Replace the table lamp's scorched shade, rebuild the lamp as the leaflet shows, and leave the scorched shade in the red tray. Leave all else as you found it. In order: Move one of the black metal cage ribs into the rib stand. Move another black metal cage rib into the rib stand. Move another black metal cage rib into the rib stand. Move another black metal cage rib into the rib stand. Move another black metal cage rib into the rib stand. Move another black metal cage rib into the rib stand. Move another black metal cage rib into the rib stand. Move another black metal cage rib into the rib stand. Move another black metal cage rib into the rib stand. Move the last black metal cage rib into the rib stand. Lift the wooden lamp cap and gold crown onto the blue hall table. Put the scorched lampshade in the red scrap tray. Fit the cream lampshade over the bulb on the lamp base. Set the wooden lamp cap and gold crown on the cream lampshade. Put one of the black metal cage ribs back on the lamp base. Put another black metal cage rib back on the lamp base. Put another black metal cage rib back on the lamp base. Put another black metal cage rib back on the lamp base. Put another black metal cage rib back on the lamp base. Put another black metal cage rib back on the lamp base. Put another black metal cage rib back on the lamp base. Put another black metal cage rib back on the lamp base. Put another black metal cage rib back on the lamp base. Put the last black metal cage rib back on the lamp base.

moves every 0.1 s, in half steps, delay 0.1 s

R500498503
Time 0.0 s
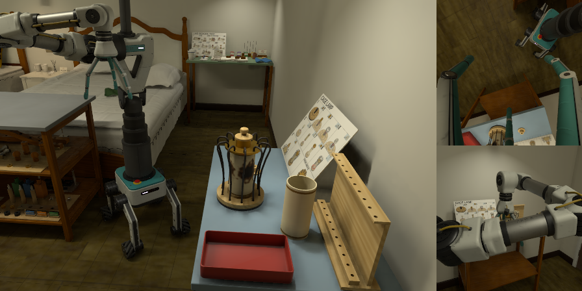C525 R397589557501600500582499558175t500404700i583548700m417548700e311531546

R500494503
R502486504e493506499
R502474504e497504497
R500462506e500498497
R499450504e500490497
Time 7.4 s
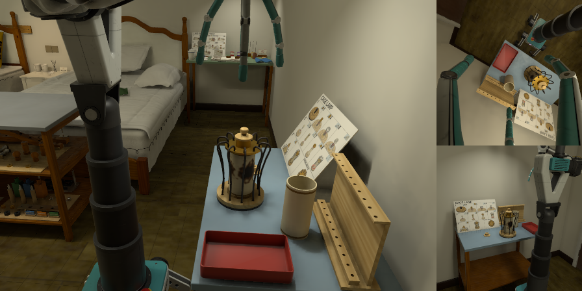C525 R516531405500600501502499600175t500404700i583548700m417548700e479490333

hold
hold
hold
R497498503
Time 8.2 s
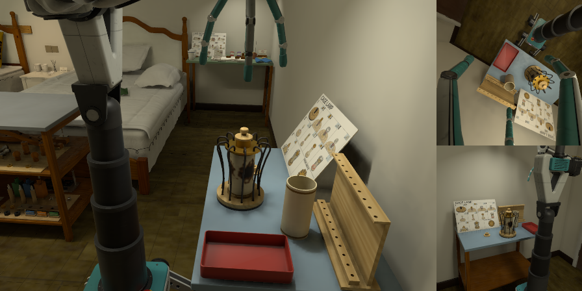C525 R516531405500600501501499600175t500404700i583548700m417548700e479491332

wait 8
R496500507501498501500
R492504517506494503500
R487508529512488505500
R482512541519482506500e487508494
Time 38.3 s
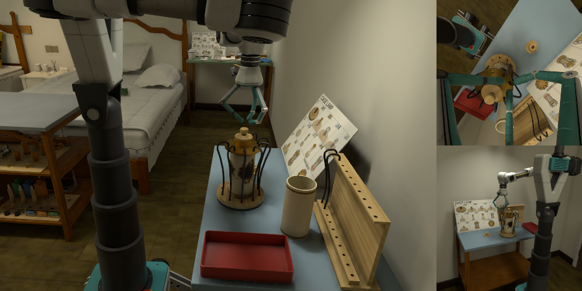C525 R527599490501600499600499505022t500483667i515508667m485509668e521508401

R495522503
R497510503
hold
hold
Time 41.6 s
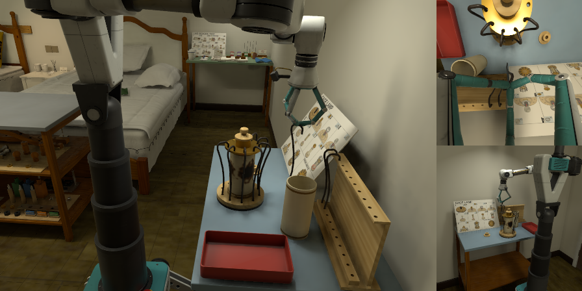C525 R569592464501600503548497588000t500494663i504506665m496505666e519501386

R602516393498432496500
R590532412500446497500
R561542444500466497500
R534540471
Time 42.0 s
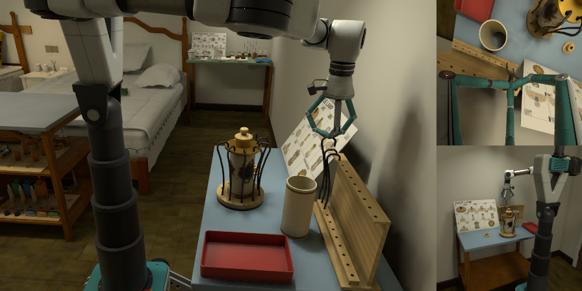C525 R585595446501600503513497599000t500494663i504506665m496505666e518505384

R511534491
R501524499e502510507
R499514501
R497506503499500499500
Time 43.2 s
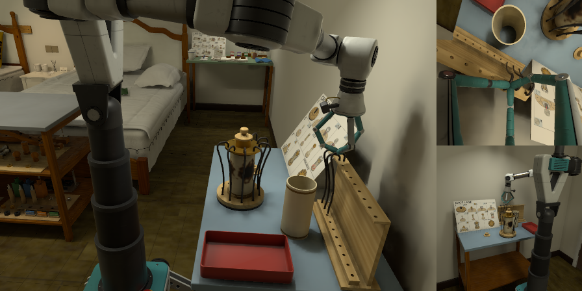C525 R588603444501600504507496600000t500494663i504506665m496505666e518508385

R497516503
R496516502
R496516502
hold
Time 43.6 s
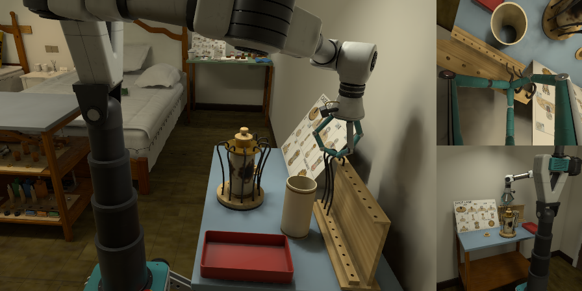C525 R588606444501600504507496600000t500494663i504506665m496505666e518509385

R497504503
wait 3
Rm521485482
Rt500511493i486488488m515489488
Rt500499500i500496497m501497497
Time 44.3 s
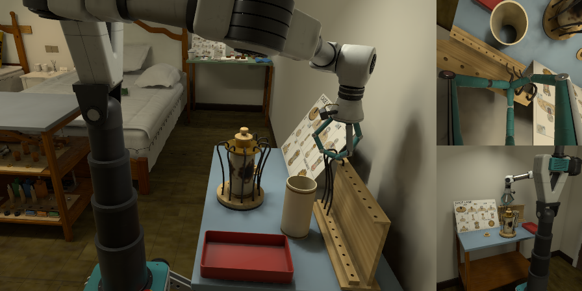C525 R588607444501600504507496600000t500494663i504506665m496505666e518510386

Rt500490504i510502502m491503502
R499498501t500488505i511503502m488504502
Rt500489504i509504502
Rt500497501i504502501m496502501
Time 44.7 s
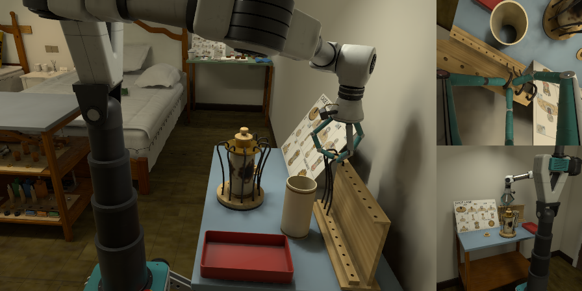C525 R588607444501600504507496600019t500483668i513507667m486508667e518510386

Ri501501500
R495494503
R485480511500506500500
R473464521501518501500
R446454545500548503500
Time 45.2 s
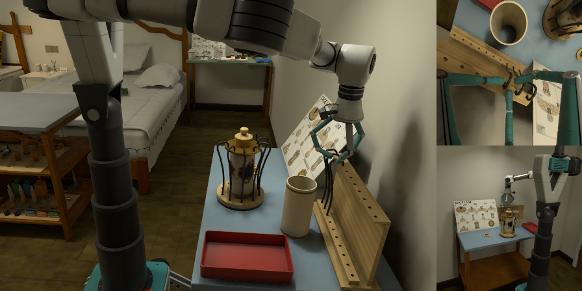C525 R587606445501600504508496600023t500482668i515509667m484509668e518509385

R419454567500580503500e501474490
R401462580499604504500e501476496
R397468582499618504500e503482503
R401474580499624504500e503488508
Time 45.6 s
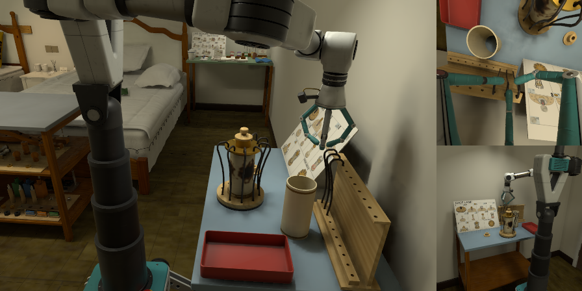C525 R575599455501600503550497587023t500482668i515509667m484509668e518505383

R404478577499626504500e505496515
R408480576499626504500e507500522
R406482577499626504500e507502525
R404486580499626504500e509502532
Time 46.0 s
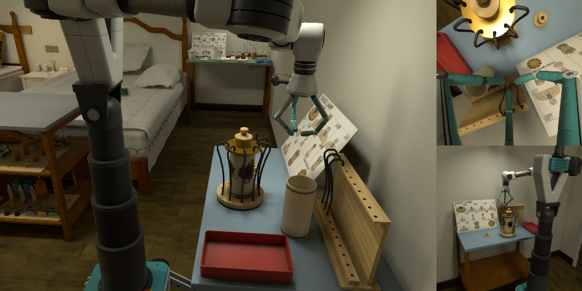C525 R559595467501600501594498533023t500482668i515509667m484509668e519504386

R400490585500624503500
R397500588499616501500
R400516585499604501500
R423532565499572501500
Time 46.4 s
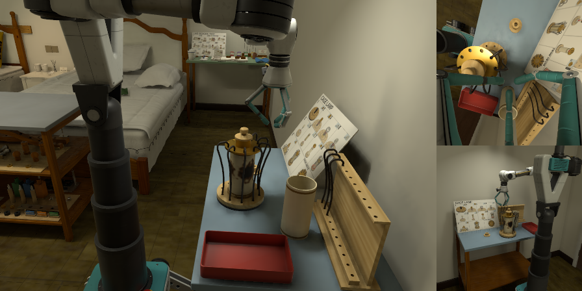C525 R543594480501600500594499466023t500482668i515509667m484509668e520506394

R451542539
R477540517
R490532505
hold
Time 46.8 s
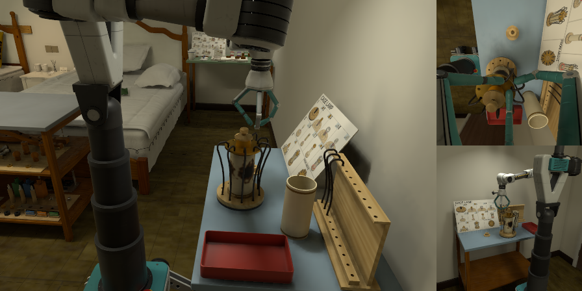C525 R535601487500600499583500445023t500482668i515509667m484509668e521511398

hold
hold
R499500501
hold
hold
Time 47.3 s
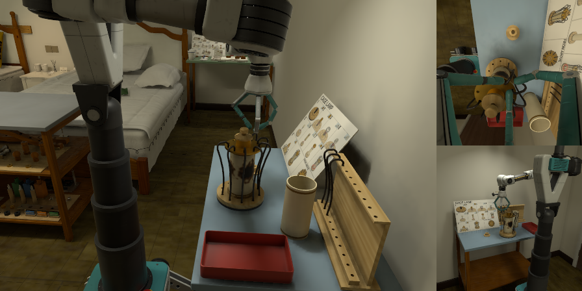C525 R535603486500600500583500445023t500482668i515509667m484509668e520512398

hold
R499510504e500500503
R499522507
R499526507
R499522504500502500500t500503500i498499501m503499500
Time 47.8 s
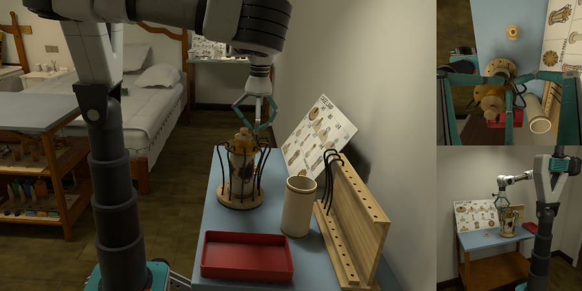C525 R535605487500600500583500445023t500482668i515509667m484509668e520513399

R500512503t500505500i496498501m505497500
Rt500505500i496497500
Rt500505500i495497500m504497500
Rt500505500i495497500m504497500
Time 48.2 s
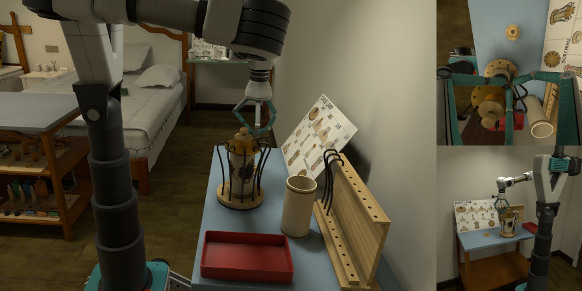C525 R536607487500600500583500444013t500487668i511506668m489506668e520514400

Rt500505500i495497500m505497500
Rt500500499i500500499m505497499
Rm505497499
Rm505496499
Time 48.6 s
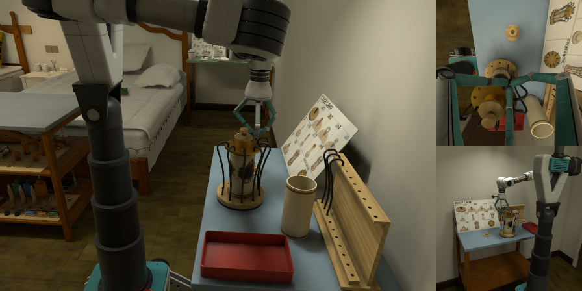C525 R536607487500600500583500444006t500489668i508505668m494505668e520514400

Rt500511494i489493494m509494493
Rt500519487i479488486m517489485
Rt500525482i474485479m523485478
R497496503t500519487i477485481m522486481
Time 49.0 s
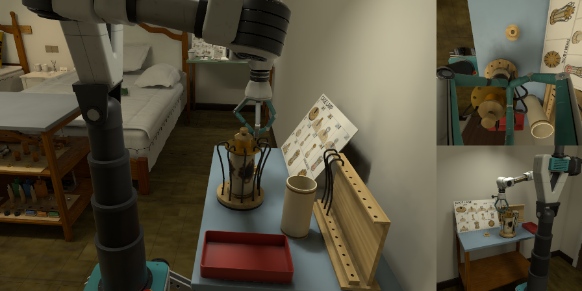C525 R536607487500600500583500444000t500493664i505505666m497504667e520514400

R497480503m522485481
R501462501500496500500t500519487i477484481m523485480
R528442498500480500500t500520487i476484480
R559432491500458500500
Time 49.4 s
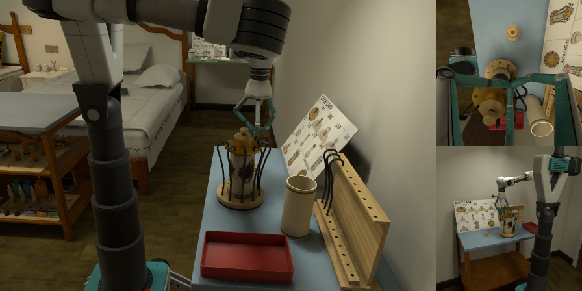C525 R536604487500600500584500445000t500493664i505505666m497504666e521511399

R592432475501430499500
R610438456501406499500e500452476
R607452432501390499500e495462461
R594462413501384499500e490470445
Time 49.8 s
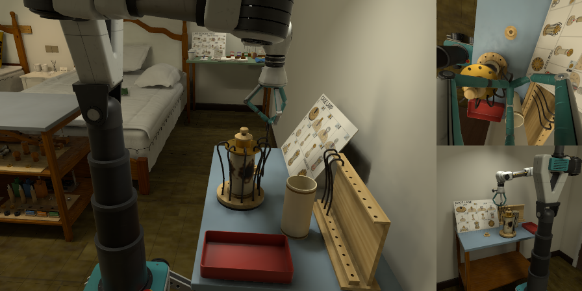C525 R550594483500600501598500482000t500494664i505505666m497504666e521504396

R577476400500380497500e487480437
R568486394501380496500e482486430
R562496392501380496500e482494436
R565504392500380497500e481500443
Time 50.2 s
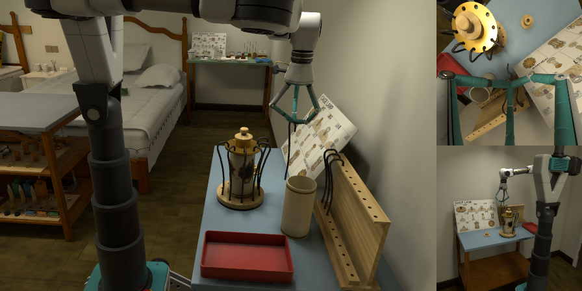C525 R564590466500600502588499547000t500494664i505505666m497504666e518501385

R572514387498380496500e482508449
R579520388498382496500e487512464
R585530391500394494500e492518476
R584534403500412494500
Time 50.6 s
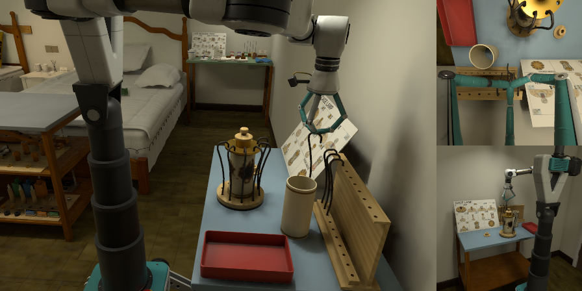C525 R576593448500600503540497592000t500494664i505505666m497504666e516502378

R564540429498442496500
R540538458
R519532482499488499500
R505524494
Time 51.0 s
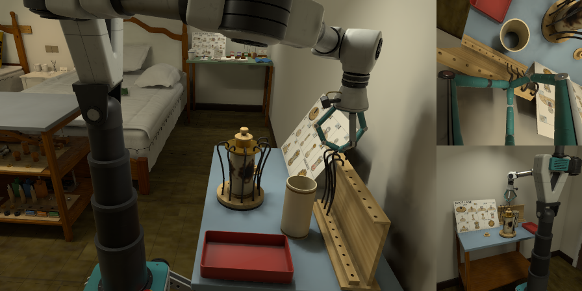C525 R587599436501600503509497600000t500494664i505505666m497504666e516506379

R500514500
hold
hold
hold
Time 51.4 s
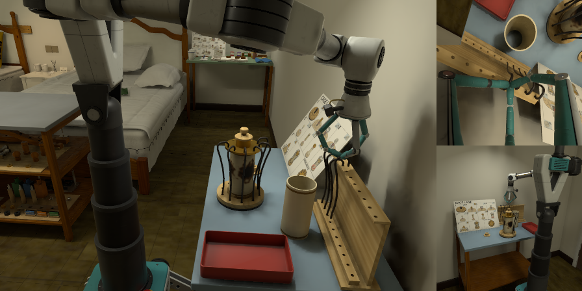C525 R588602436501600503508497600000t500494664i505505666m497504666e516507379

hold
R496498502497500500500
R496500502
R497504503496500502500
R497510503497500500500
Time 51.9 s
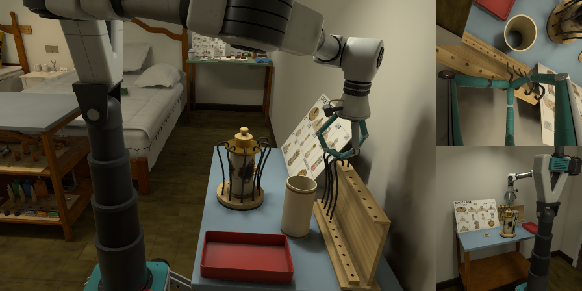C525 R587602436501600502508498600000t500494664i505505666m497504666e516507379

R497514503
R497516503
R499516501
R499516501
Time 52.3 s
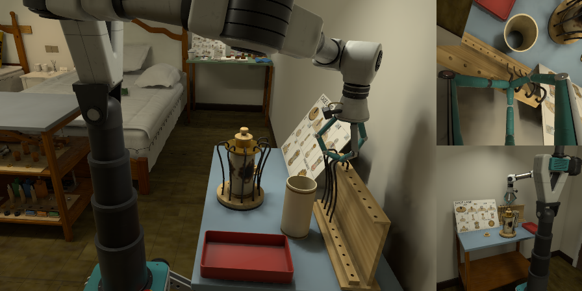C525 R587605436500600501508499600000t500494664i505505666m497504666e516509381

hold
R497504503
hold
hold
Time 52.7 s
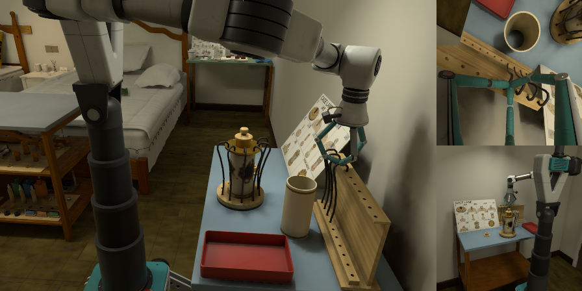C525 R588607436501600501508499600000t500494664i505505666m497504666e516510381

Rt500517488i479485482m520486482
Rt500507495i490492491m509493491
Rt500494502i505501499m494501499
Rt500489504i510504501m488505501
Rt500489505i510504502m488505502
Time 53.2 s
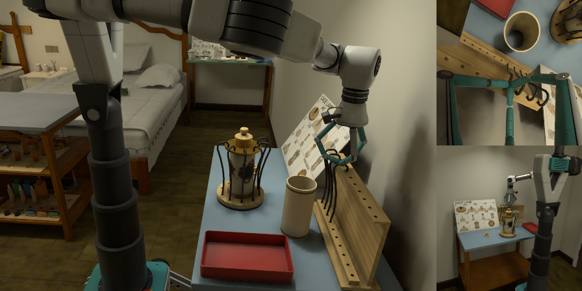C525 R587607436501600501508499600009t500488666i509506665m492505666e516510381

hold
Rt500499500m498501501
hold
R493488505500504500500
R486472512500510500500
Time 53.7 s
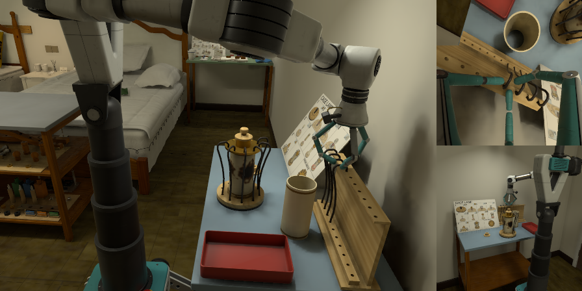C525 R587607436501600501508499600023t500482668i515509667m485509668e516510381

R470458527500532500500e501476493
R450454544500562500500e501474490
R435460557500590503500e500476492
R428468562500608503500
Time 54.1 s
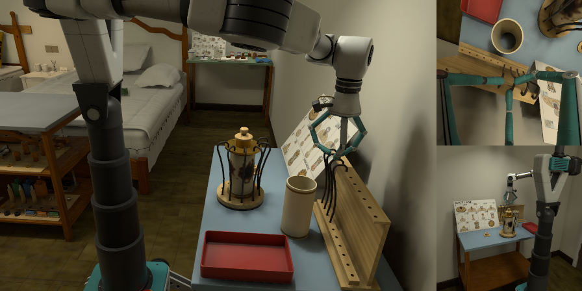C525 R583601440501600501529499596023t500482668i515509667m485509668e516507379

R430472563500618503500
R431476562500620503500
R434478559500622503500e502496504
R436480556501622501500e503494505
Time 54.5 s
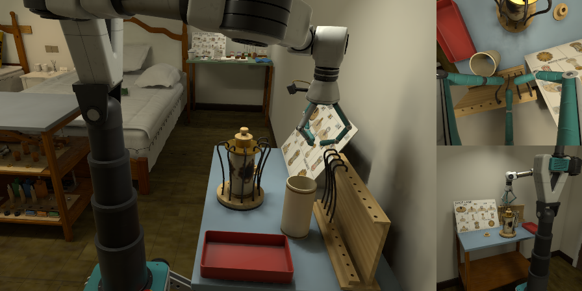C525 R570596451500600501586499551023t500482668i515509667m485509668e516505379

R439482556501622501500e505494510
R438484557501622501500
R438486557500622503500
R437488559500622503500
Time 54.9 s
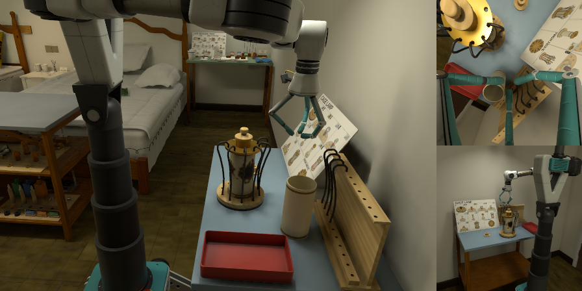C525 R560594460501600501599500485023t500482668i515509667m485509668e517504381

R433490563499622501500e509508526
R430494566500622500500e509510529
R427504569500618500500e509516535
R427520572500608500500e508528536
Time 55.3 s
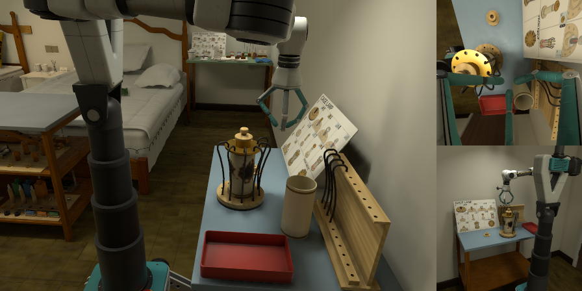C525 R549593470501600500567500426023t500482668i515509667m485509668e518506385

R438534560501584501500e506534535
R458544540500550500500
R477542520
R490534508
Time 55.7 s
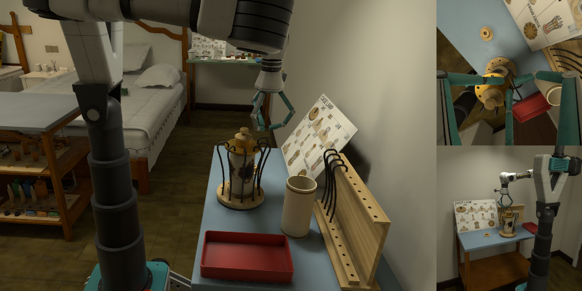C525 R541600478500600500536500407023t500482668i515509667m485509668e519511391

R496522504
hold
R497502503500500500500
hold
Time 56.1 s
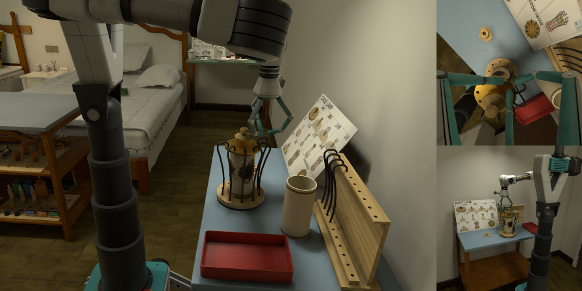C525 R541603478500600500535500406023t500482668i515509667m485509668e519513391

hold
R500512503500502500500
R502524504
R502528504
R500522503t500503500i498499500m503498500
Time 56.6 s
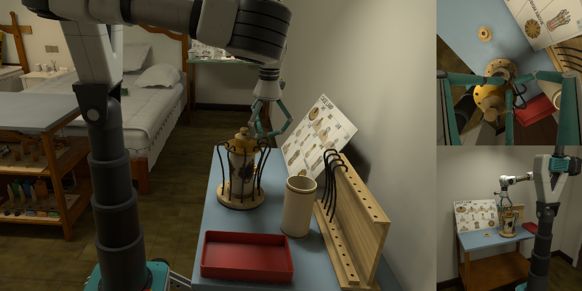C525 R541605478500600500534500406023t500482668i515509667m485509668e519514392

Rt500505500i496497500m505497500
Rt500505500
Rt500505500i496498500m505497500
Rt500505500i496498500m505497500
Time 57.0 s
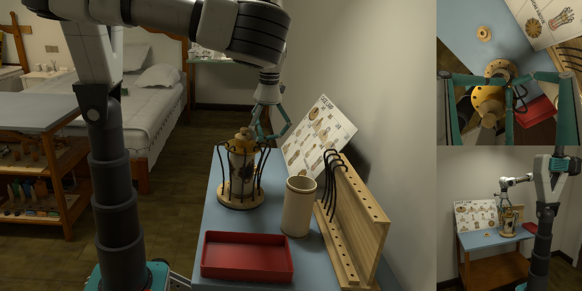C525 R542607478500600500534500406011t500488667i511506667m490506668e519516392

Rt500505500i496498500m505497500
Rt500504497i496497497m505497496
Rt500512491i487491490m514491489
Rt500520484i479486483m522486481
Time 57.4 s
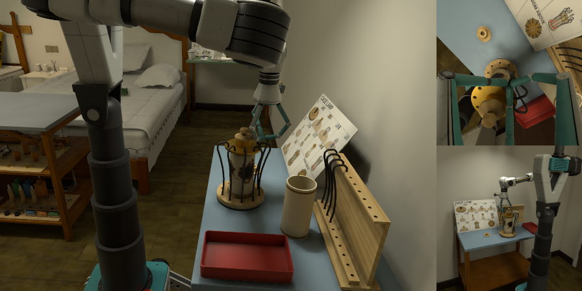C525 R542607478500600500534500406003t500491666i506505666m495505666e519516392

Rt500522484i477485481m523485481
R497496503t500517488i480486483m521486482
R497482503t500518488m521485482
R501464499500498500500i479485482m522485481
R518450483500480500500
